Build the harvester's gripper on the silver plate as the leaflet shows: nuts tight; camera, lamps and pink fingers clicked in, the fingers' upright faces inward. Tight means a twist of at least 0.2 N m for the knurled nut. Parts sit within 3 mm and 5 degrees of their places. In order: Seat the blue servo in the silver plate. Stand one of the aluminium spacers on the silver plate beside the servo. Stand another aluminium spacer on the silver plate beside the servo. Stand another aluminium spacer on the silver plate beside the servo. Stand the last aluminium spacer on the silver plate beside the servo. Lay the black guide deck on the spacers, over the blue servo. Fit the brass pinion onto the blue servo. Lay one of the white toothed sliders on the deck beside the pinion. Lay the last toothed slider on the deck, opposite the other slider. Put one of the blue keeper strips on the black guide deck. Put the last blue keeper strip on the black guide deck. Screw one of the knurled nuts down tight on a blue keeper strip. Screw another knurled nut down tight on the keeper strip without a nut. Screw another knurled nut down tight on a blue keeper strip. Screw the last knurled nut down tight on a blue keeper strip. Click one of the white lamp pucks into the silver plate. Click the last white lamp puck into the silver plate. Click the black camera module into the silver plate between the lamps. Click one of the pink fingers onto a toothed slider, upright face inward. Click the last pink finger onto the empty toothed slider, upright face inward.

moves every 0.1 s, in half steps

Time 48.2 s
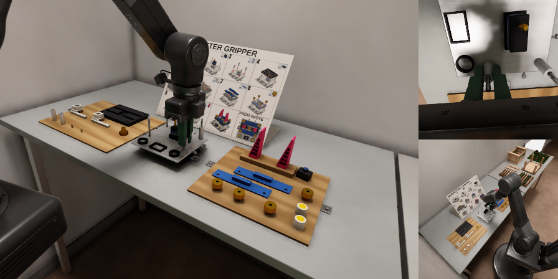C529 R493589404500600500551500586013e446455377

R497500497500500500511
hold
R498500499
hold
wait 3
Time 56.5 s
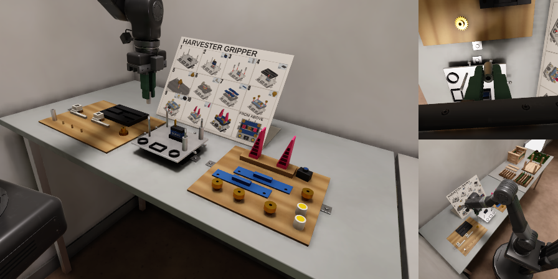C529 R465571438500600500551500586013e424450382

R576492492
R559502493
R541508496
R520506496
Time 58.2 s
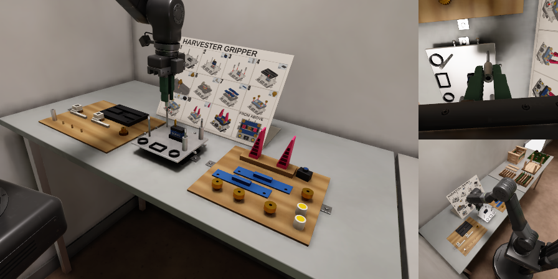C529 R476572437500600500551500586013e431453384

R499508498
R499510498
R499510498
R499510498
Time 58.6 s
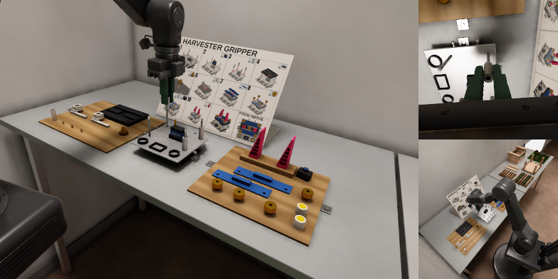C529 R476574437500600500551500586013e431454385

R498510499
R498510499
R499510498
R499510498
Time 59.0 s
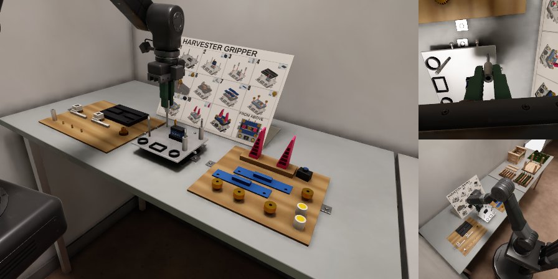C529 R476577437500600500551500586013e432455386

R499510498
R498510499
R498510499
R498510499
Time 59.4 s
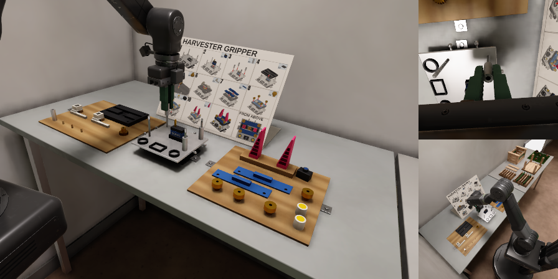C529 R476579437500600500551500586013e433456387

R499510498
R499510498
R499510498
R498510499
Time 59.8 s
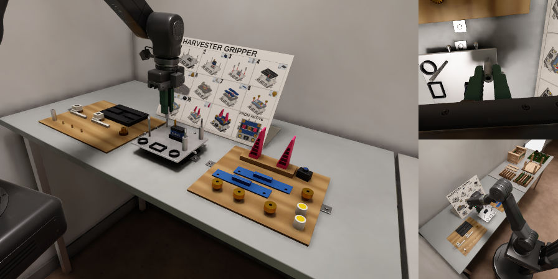C529 R476582437500600500551500586013e433457388

R498510499
R499510498
R501510498
R501510498
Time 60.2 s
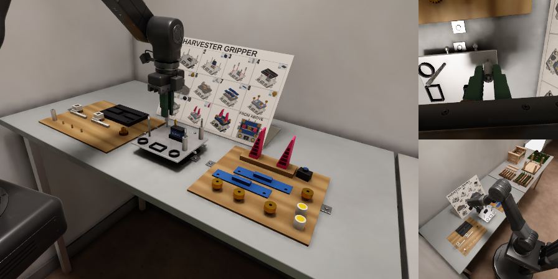C529 R476585437500600500551500586013e434458390

R498510499
R499510498
R499510498
R498510499
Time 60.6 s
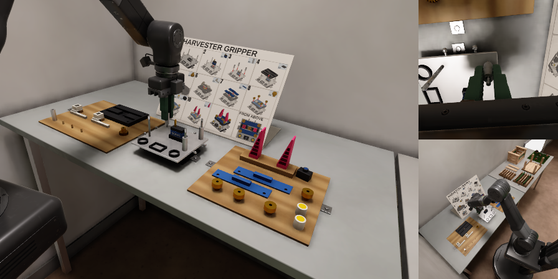C529 R476587437500600500551500586013e435459391

R498510499
R499510498
R499510498
hold
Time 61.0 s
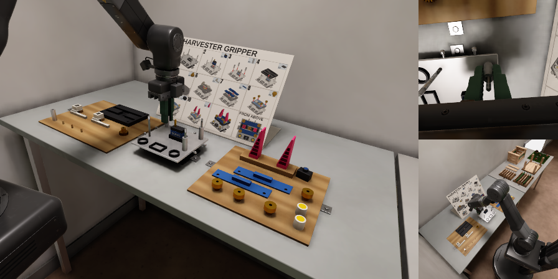C529 R476589437500600500551500586013e435461392

R498500499500500500511
hold
hold
hold
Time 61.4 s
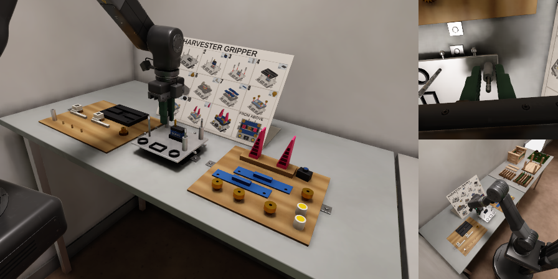C529 R476590437500600500551500586024e435461392

hold
hold
R501478498
R499458498502500501506
R494442498
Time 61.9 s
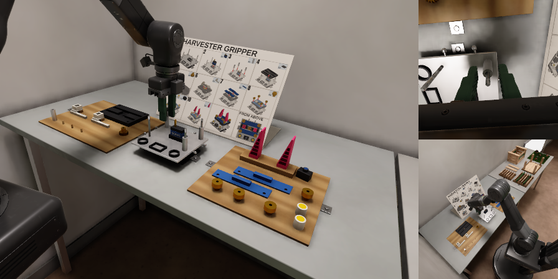C529 R476585437500600500551500586030e434459390

R485442502500500500500
R454454507
R422474510
R400488512
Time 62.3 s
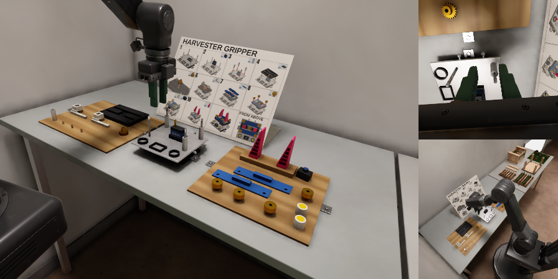C529 R467576438500600500551500586030e427453385

R392496513
R387502514
R387504516
R389508514
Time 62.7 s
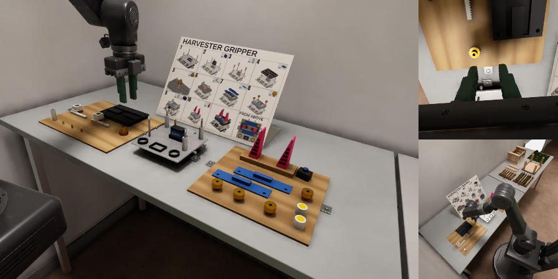C529 R443576442500600500551500586030e415450385

R389510514
R389512514
R389514514
R390516512
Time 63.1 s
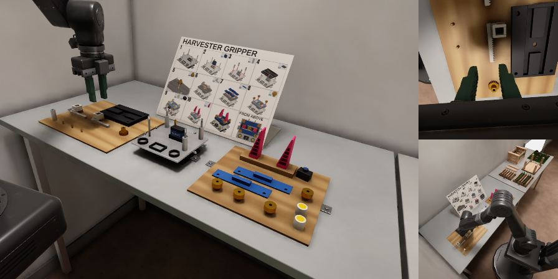C529 R419579445500600500551500586030e403451387

R392518513
R392518513
R395520514
R406524513
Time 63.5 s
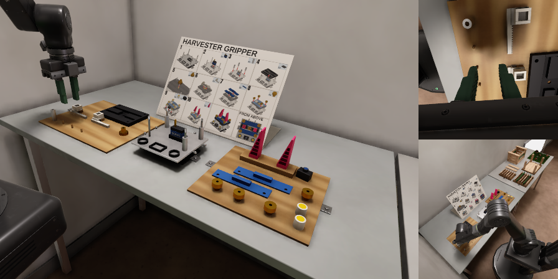C529 R396584449500600500551500586030e391454390

R419524511
R439524507
R461522503
R481514501
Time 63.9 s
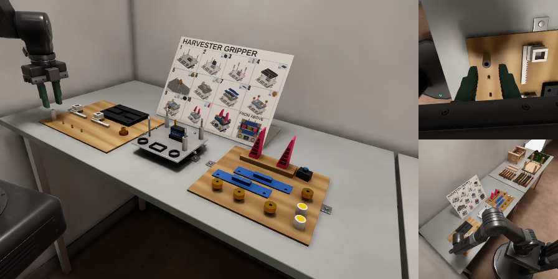C529 R382589451500600500551500586030e383458393

hold
hold
R503498497500500500500
R503500497
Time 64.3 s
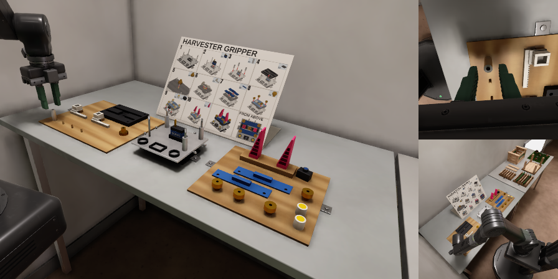C529 R381590451500600500551500586030e382458394

R501512496
R501522496
R502530499
R502528499
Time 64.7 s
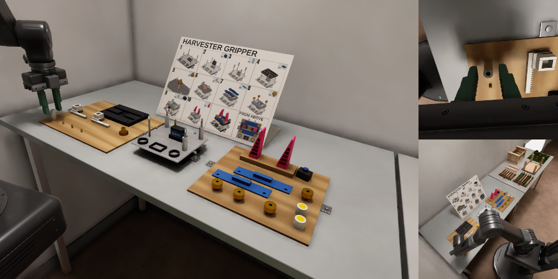C529 R382595451500600500551500586030e382460396

R501520496
R501508496
hold
hold
R501498498500500500470
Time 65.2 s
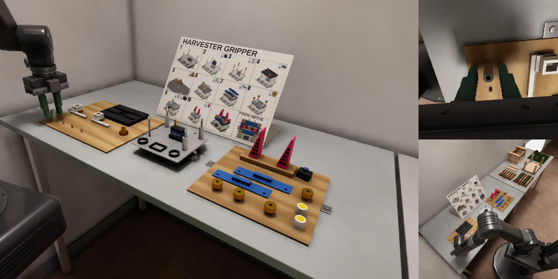C529 R382597451500600500551500586030e381462398

hold
hold
hold
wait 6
R503498497
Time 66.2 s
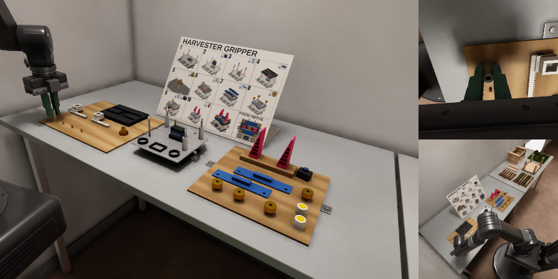C529 R382597451500600500551500586013e381462398

hold
R503498497
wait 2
R503478497
R508458494
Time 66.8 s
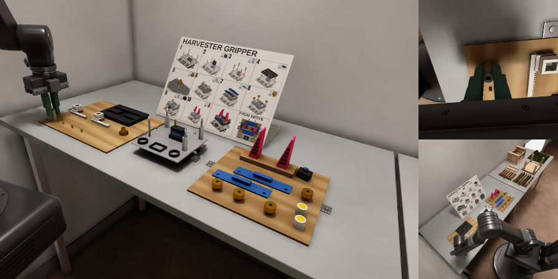C529 R382596451500600500551500586013e382461397

R529444488
R552444480
R575450473
R590456467
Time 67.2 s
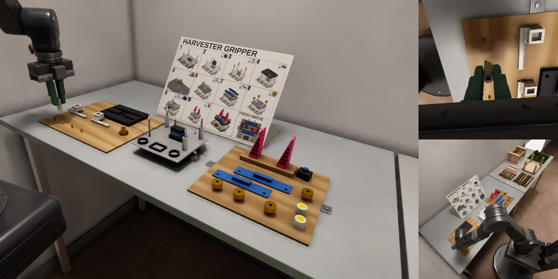C529 R392585447500600500551500586013e389453389

R597460463
R601466462
R601470462
R601472462
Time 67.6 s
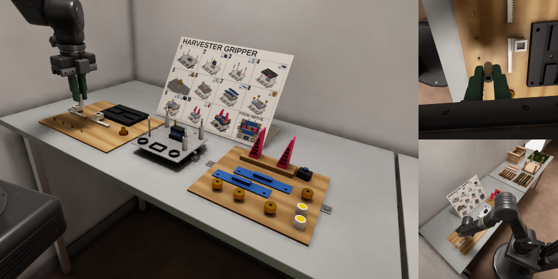C529 R413577439500600500551500586013e400447381

R602476460
R604478461
R604480461
R604482461
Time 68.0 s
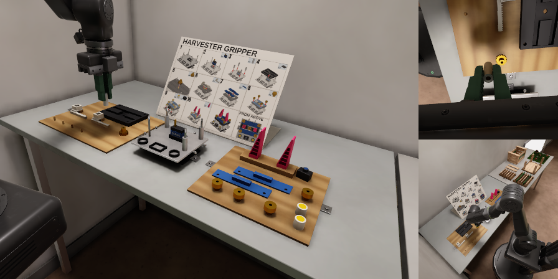C529 R435572431500600500551500586013e410444375

R604486461
R601488462
R592492465
R578498471
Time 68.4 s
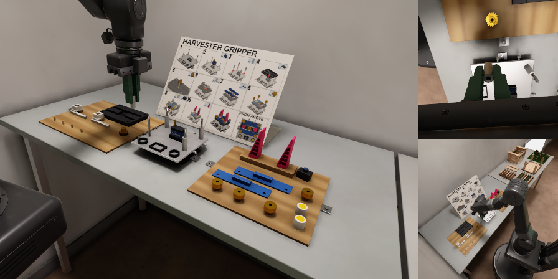C529 R457570423500600500551500586013e420444371

R559508478
R541512483
R521508492
hold
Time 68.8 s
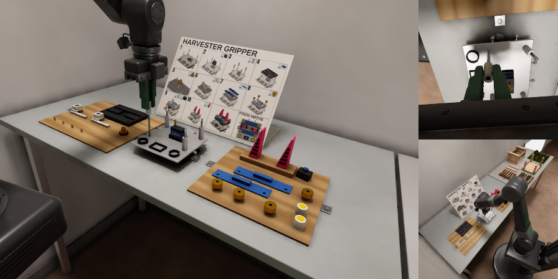C529 R466572420500600500551500586013e425445372

hold
hold
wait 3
R496500499
hold
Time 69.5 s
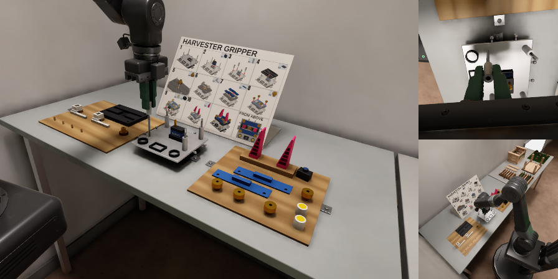C529 R466572420500600500551500586013e425445372

hold
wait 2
R500500500
R500504500
R499508498
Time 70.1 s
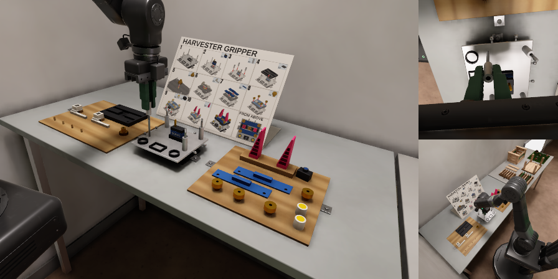C529 R466573420500600500551500586013e425446373

R499510498
R499510498
R499510498
R499510498
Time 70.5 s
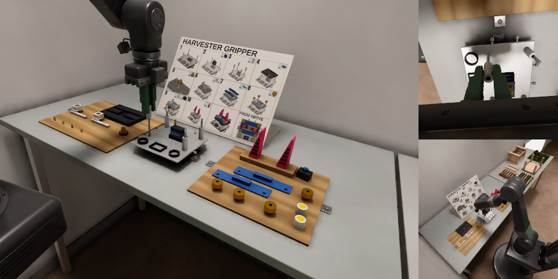C529 R466575420500600500551500586013e426447374

R499510498
R498510499
R498510499
R499510498
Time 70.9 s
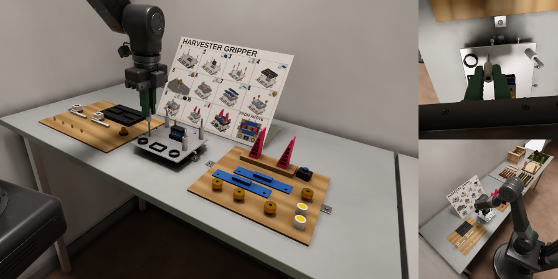C529 R466578420500600500551500586013e426448376

R499510498
R499510498
R498510499
R498510499
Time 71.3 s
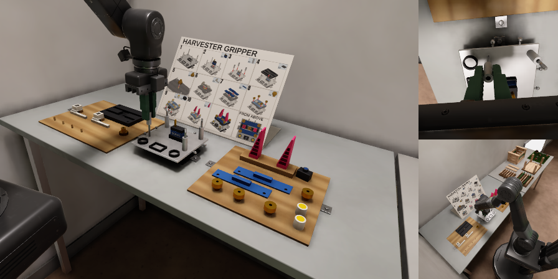C529 R466580420500600500551500586013e427449378

R499510498
R499510498
R500510500
R500510500
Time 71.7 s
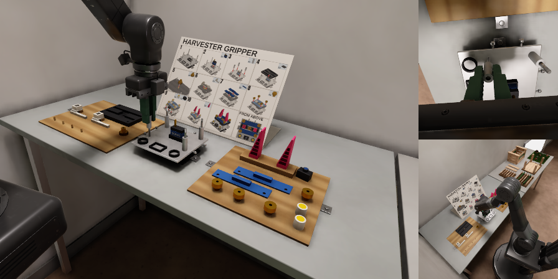C529 R466583420500600500551500586013e428450379

R499510498
R499510498
R499510498
R498510499
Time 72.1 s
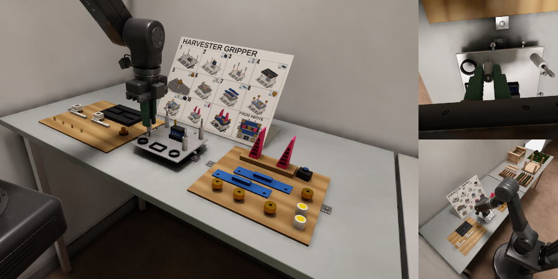C529 R466585420500600500551500586013e429451381

R498510499
R499510498
R499510498
R499510498
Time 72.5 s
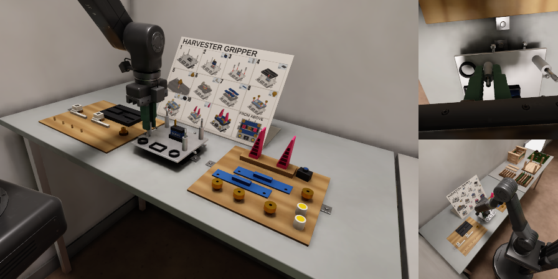C529 R466588420500600500551500586013e430452383

R499510498
R499510498
hold
R498500499500500500511
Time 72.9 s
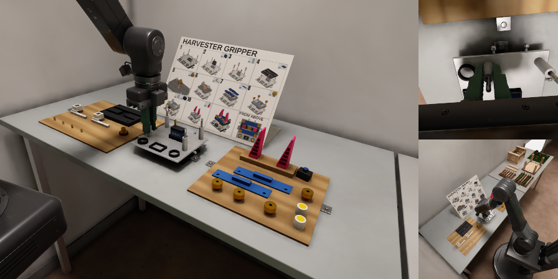C529 R466590420500600500551500586013e430453384

hold
hold
hold
hold
